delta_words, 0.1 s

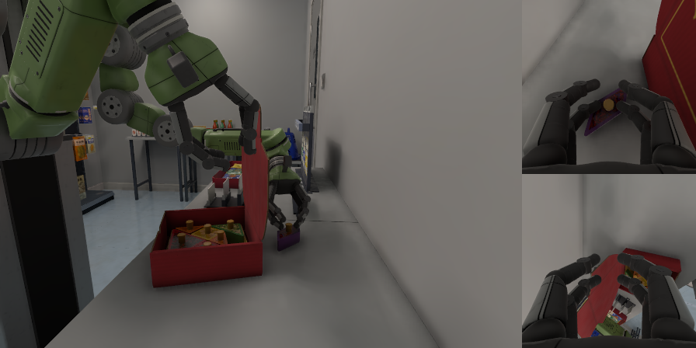R -39 54 384, 44 85 29, -85 50 -17, 24, tips 18 -20 146, 18 20 147, -18 20 147, -18 -20 146. L 71 262 639, 12 65 -75, -99 1 -15, 26, tips 18 21 146, 18 -21 147, -18 -20 146, -18 20 146. Base. Camera 1083, 0 23 97, 100 -1 0

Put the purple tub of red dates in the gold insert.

R right 0 open 1t500500500i500500499m500500501r500500500 L up 4 close 2t500499500i500501500m500500500r500500500 B500500500
